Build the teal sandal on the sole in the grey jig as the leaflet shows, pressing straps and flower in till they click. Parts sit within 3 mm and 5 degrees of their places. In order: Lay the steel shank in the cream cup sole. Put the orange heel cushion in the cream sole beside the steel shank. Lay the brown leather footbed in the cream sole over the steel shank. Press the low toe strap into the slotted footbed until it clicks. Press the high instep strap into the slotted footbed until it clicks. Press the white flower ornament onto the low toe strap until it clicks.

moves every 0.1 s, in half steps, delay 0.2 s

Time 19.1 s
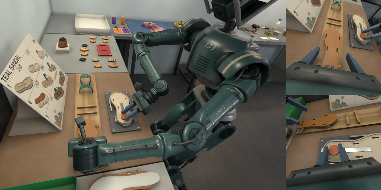C536 R496644403430564467459501591032e504583485 L466636360483566574597500522086e546598345

hold
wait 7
R494488498 L496514511
R487478501500500500505 L491528522500500500486
R466476521500502500500 L493534523
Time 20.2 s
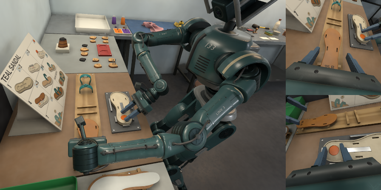C536 R496644403430564468459501591041e504583485 L466636360483566574597500522086e546598345

R444482545500504500500 L495530518
R430482561500506500500 L496524509
R425482566500506500500e488470570 L499516504500498500474
R422480569500506500500e492470570 L500508500
